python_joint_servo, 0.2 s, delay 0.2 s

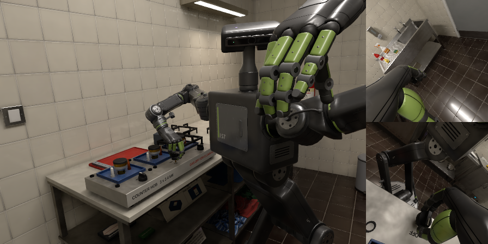R joints 73 111 -84 136 125 -79 -93, 164 -322 966, 0 0 -100, -37 93 0, 27, tips 15 24 124, 24 65 125, 6 67 125, -10 43 56, -22 42 51. L joints 27 114 16 100 114 -90 16, 324 427 1301, 0 0 -100, -100 0 0, 96, tips 15 12 123, 21 -106 124, 4 -106 125, -13 -107 122, -28 -104 102. Torso joints 429. Base. Camera 598 635 1350, -44 -87 -21, -88 46 -6
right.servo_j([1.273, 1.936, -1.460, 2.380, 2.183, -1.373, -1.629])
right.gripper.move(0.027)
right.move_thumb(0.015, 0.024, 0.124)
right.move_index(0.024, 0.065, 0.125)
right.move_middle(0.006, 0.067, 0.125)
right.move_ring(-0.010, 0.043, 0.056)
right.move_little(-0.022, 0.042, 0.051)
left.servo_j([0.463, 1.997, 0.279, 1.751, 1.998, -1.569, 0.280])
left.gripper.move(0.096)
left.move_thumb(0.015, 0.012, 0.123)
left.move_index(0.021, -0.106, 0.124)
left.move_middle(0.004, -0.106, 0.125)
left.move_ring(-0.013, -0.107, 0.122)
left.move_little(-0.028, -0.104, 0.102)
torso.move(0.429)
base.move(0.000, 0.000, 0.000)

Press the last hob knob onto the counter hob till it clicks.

right.servo_j([1.260, 1.934, -1.482, 2.377, 2.163, -1.348, -1.642])
right.gripper.move(0.013)
right.move_thumb(0.016, 0.040, 0.120)
right.move_index(0.023, 0.059, 0.123)
right.move_middle(0.006, 0.059, 0.123)
right.move_little(-0.021, 0.041, 0.051)
